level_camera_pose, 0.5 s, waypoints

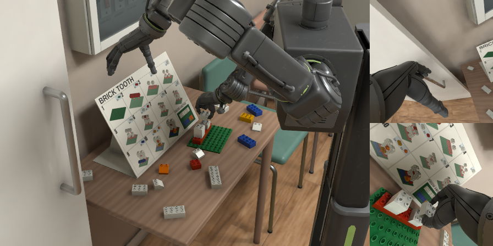R 74 973 1540, -5 96 26, -86 -17 49, 18, tips 12 16 104, 13 56 105, 6 37 57, -8 35 51, -18 34 46. L -123 540 1058, 0 100 0, 100 0 -10, 81, tips 13 10 103, 18 -89 104, 3 -90 105, -11 -90 102, -24 -88 86. Base. Camera 1058, 0 55 84, 100 0 0
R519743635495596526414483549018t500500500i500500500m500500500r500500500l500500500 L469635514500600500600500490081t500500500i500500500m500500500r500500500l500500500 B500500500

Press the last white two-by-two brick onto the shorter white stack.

R519747637496596527415483550004t500506499i501493498m500500501
